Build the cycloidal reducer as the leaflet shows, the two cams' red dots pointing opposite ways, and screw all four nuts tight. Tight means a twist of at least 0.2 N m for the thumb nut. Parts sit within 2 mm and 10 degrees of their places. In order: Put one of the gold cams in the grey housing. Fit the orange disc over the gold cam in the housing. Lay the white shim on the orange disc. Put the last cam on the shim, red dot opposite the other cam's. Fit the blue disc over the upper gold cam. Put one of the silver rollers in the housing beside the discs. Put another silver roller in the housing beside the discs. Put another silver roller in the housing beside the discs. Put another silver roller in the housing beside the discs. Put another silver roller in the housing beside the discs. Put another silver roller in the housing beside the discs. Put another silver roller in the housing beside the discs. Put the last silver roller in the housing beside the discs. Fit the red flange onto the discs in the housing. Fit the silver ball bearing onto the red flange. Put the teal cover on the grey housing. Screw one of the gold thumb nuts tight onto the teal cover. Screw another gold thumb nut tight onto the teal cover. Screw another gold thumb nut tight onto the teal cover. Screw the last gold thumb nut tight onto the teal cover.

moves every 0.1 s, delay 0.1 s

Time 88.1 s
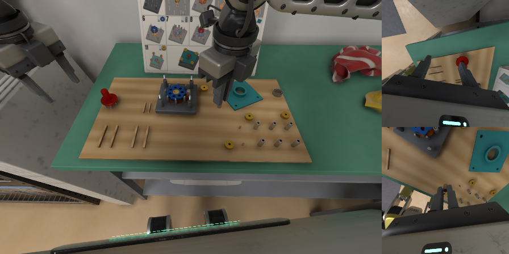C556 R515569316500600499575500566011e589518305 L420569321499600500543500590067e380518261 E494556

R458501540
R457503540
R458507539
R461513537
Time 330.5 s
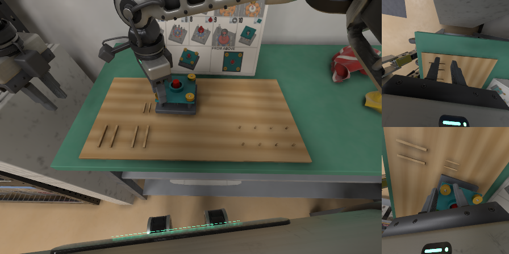C556 R477581329500600500451500587031e545509311 L422569311500600500513500599027e377518254 E494556

hold
hold
R502492500
R505483500
R515470501
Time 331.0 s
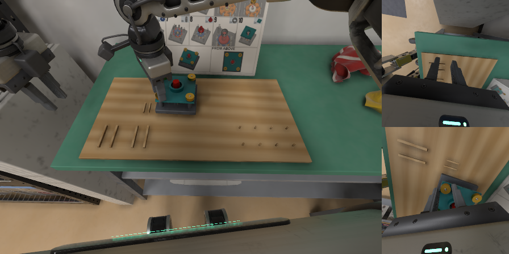C556 R478579329500600501451500587031e546509311 L422569311500600500513500599027e377518254 E494556

R526461500
R538464500e537476492
R547475500
R551488500
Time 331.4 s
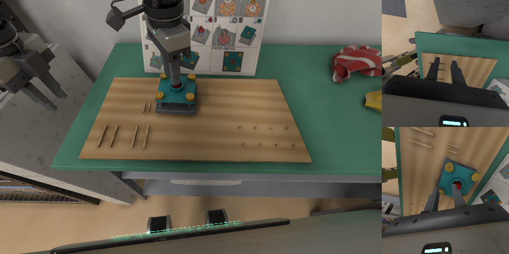C556 R488566329500600501451499587031e557500309 L422569311500600500513500599027e377518254 E494556

R552496499
R552500499
R552500500
R549500500
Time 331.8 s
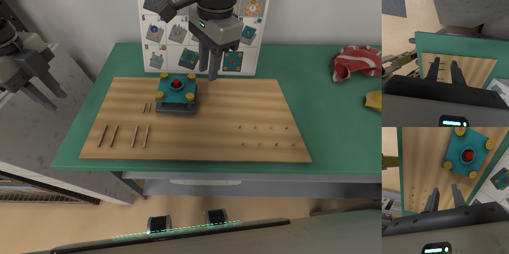C556 R513563329499600501451499587031e577498304 L422569311500600500513500599027e377518254 E494556

R543500500
R531501500
R520501500
R509500500
